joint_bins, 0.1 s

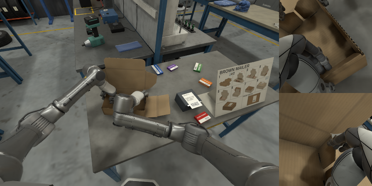R joints 40 5 -68 88 -8 -107 99, 584 45 68, 15 -9 -99, 86 -48 17, 104, tips 7 -21 127, 25 123 130, 6 124 129, -12 124 125. L joints 34 35 -31 92 65 -89 -53, 611 240 49, 1 26 -97, 2 96 26, 24, tips 15 -29 134, 25 -69 135, 7 -70 134, -11 -45 66. Torso joints 803. Base. Head 3 49. Camera 129 7 698, 65 4 -76, 6 -100 0

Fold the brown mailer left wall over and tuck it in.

128 128 128 128 128 128 128 255 128 128 128 128 128 128 128 128 128 128 128 128 128 127 125 127 123 129 130 18 128 126 127 128 128 128 128 129 128 128 128 128 128 128 128 128 128 128
